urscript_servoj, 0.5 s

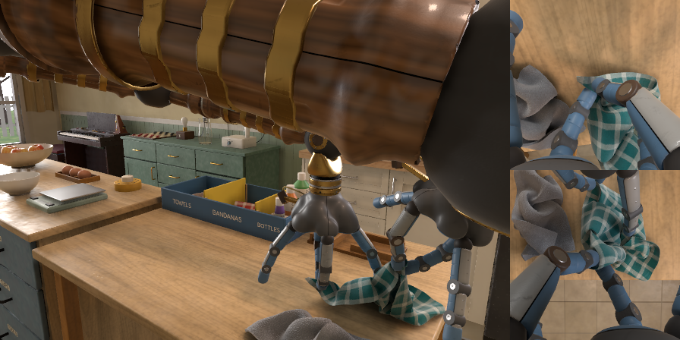R joints 90 77 -96 97 107 -82 49, 539 -522 139, -1 50 -87, 71 -60 -35, 0, tips 0 -6 176, 146 0 158, 0 13 178, -146 0 158. L joints -23 80 -99 62 84 -77 -59, 538 -371 62, 0 0 -100, 82 57 0, 0, tips 0 8 180, 115 0 177, 0 -11 180, -116 0 177. Torso joints 413. Base. Camera -70 -678 437, 77 60 -23, 61 -79 0
servoj([1.5639, 1.3521, -1.6737, 1.6880, 1.8591, -1.4384, 0.8619]) # right
rq_move(255) # right
set_thumb([0.000, -0.006, 0.176]) # right
set_index([0.146, 0.000, 0.158]) # right
set_middle([0.000, 0.013, 0.178]) # right
set_ring([-0.146, 0.000, 0.158]) # right
servoj([-0.3996, 1.3884, -1.7289, 1.0882, 1.4720, -1.3425, -1.0244]) # left
rq_move(255) # left
set_thumb([0.000, 0.008, 0.180]) # left
set_index([0.115, 0.000, 0.177]) # left
set_middle([0.000, -0.011, 0.180]) # left
set_ring([-0.116, 0.000, 0.177]) # left
set_torso([0.413])
set_base([0.000, 0.000, 0.0000])

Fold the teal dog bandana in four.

set_thumb([0.000, 0.001, 0.172]) # right
set_index([0.146, 0.000, 0.157]) # right
set_middle([0.000, 0.001, 0.171]) # right
servoj([-0.3243, 1.4167, -1.7125, 1.1986, 1.4763, -1.3796, -1.0344]) # left
rq_move(254) # left
set_thumb([0.000, -0.022, 0.159]) # left
set_index([0.116, 0.000, 0.176]) # left
set_middle([0.000, 0.031, 0.148]) # left
set_base([0.000, 0.000, 0.0003])
